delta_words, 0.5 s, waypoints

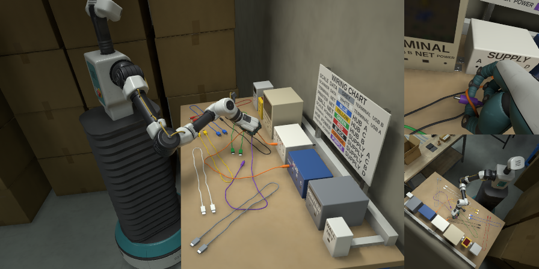R 168 741 1156, 11 93 35, 96 0 -29, 1, tips 17 33 107, 22 55 110, 7 45 63, -10 43 56, -22 42 51. Base. Camera 1658, -6 53 84, 99 10 0

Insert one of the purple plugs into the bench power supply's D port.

R right 4 down 3 near 25 cw 11 tipleft 2 close 1t501506497i499491495m500500500r500500499l501499500 B500500500
